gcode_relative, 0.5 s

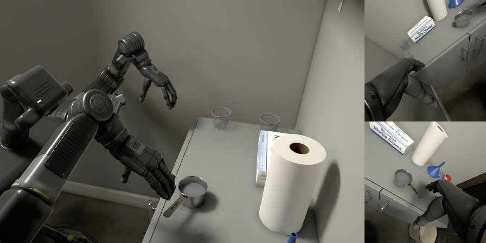R 529 -26 932, 0 0 -100, 100 0 0, 96, tips 15 -12 123, 21 106 124, 4 106 125, -13 107 122, -28 104 102. L 410 386 915, -4 -8 -100, -99 10 3, 96, tips 15 12 123, 21 -106 124, 4 -106 125, -13 -107 122, -28 -104 102. Camera 735 -488 1427, -21 81 -54, 97 25 0

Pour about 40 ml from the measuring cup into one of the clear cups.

T1 G91 G1 X-10.5 Y-82.0 Z10.2
T2 G91 G1 X74.8 Y-95.1 Z8.4 A-10.1 B2.8 C-12.2 S96.0
